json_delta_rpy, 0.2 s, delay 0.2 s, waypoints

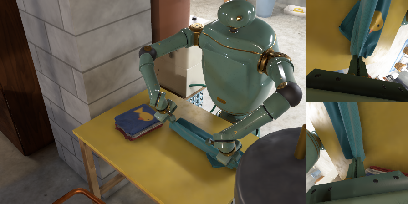R 456 -72 69, -48 -4 -88, 88 1 -48, 3. L 455 311 67, -48 -3 -88, -88 -2 48, 4. Base. Camera 1352 867 1098, -52 -63 -58, -76 65 -3

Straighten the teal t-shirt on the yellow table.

{"right": {"position": {"x": 26.2, "y": 2.4, "z": -23.2}, "rotation": {"roll": 0.5, "pitch": -0.2, "yaw": 0.5}, "grip": 0.00}, "left": {"position": {"x": 22.4, "y": 4.9, "z": -22.7}, "rotation": {"roll": 0.7, "pitch": -0.1, "yaw": 0.9}}}
